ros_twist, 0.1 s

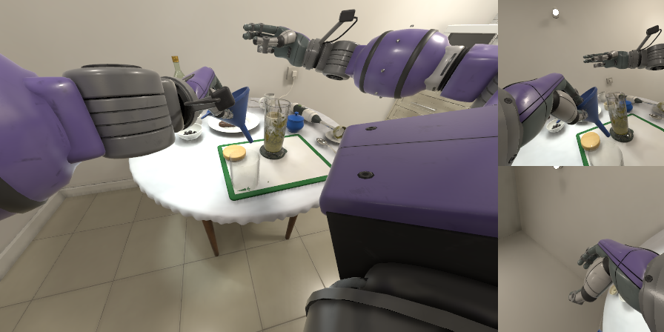R 432 -509 1143, 64 76 7, 74 -64 18, 60, tips 15 9 124, 24 84 126, 6 84 125, -10 40 66. L 396 -344 1022, 1 -70 -72, -58 58 -57, 0, tips 15 -40 124, 21 -53 125, 4 -53 125, -12 -57 121. Camera 173 -73 1156, 41 -66 -64, -85 -53 0

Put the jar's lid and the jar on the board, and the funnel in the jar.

right_twist: {linear: {x: 0.000, y: 0.000, z: 0.000}, angular: {x: 0.00, y: 0.00, z: 0.00}}
right_gripper: {position: 0.060}
right_thumb: {thumb_x: 0.000, thumb_y: 0.000, thumb_z: 0.000}
right_index: {index_x: 0.000, index_y: 0.000, index_z: 0.000}
right_middle: {middle_x: 0.000, middle_y: 0.000, middle_z: 0.000}
right_ring: {ring_x: 0.000, ring_y: 0.000, ring_z: 0.000}
left_twist: {linear: {x: -0.051, y: -0.004, z: -0.024}, angular: {x: 0.31, y: -0.71, z: -0.14}}
left_gripper: {position: 0.000}
left_thumb: {thumb_x: 0.000, thumb_y: 0.000, thumb_z: 0.000}
left_index: {index_x: 0.000, index_y: 0.000, index_z: 0.000}
left_middle: {middle_x: 0.000, middle_y: 0.000, middle_z: 0.000}
left_ring: {ring_x: 0.000, ring_y: 0.000, ring_z: 0.000}
